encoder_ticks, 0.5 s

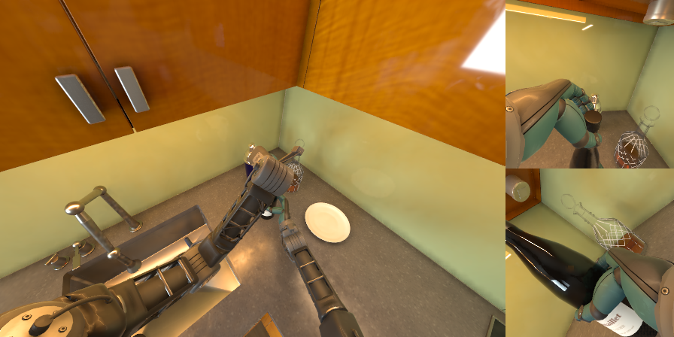R joints 53 -14 -85 28 -138 -25 -75, 618 273 123, -3 100 0, 100 3 0, 79, tips 15 4 124, 21 104 125, 4 93 126, -13 95 122. L joints 35 5 -15 113 -35 -104 84, 615 267 345, 67 -2 -74, -17 -98 -13, 48, tips 15 -16 124, 24 -78 125, 6 -78 125, -10 -41 66. Torso joints 488. Base. Camera 225 50 741, 57 44 -70, 61 -79 0
2654,1886,1081,2370,483,1762,1197,79,15,4,124,21,104,125,4,93,126,-13,95,122,2442,2100,1880,3339,1655,864,3003,48,15,-16,124,24,-78,125,6,-78,125,-10,-41,66,488,0,0,2048

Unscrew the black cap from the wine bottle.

2656,1886,1081,2370,483,1765,1199,64,19,51,114,21,88,129,4,80,124,-13,90,122,2384,2254,2059,3387,2256,1053,2680,44,15,-18,124,24,-75,125,6,-74,125,-10,-41,66,488,0,0,2048
